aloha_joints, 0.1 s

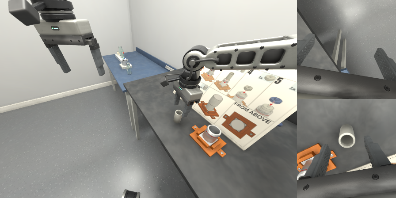R joints 111 24 -111 97 -72 76 -47, 441 -74 90, 1 0 -100, 91 41 1, 62. L joints 143 54 -117 104 123 -100 46, 379 260 267, 0 0 -100, 0 100 0, 110. Torso joints 334. Base. Camera 124 14 396, 75 12 -65, 16 -99 0
[2.490, 0.940, -2.034, 1.818, 2.140, -1.750, 0.807, 1.00, 1.943, 0.418, -1.944, 1.693, -1.256, 1.321, -0.823, 0.56, 0.334, 0.000, 0.000, 0.000]

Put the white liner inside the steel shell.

[2.490, 0.940, -2.033, 1.818, 2.140, -1.750, 0.807, 1.00, 1.919, 0.418, -1.958, 1.697, -1.280, 1.297, -0.817, 0.56, 0.334, 0.000, 0.000, 0.000]
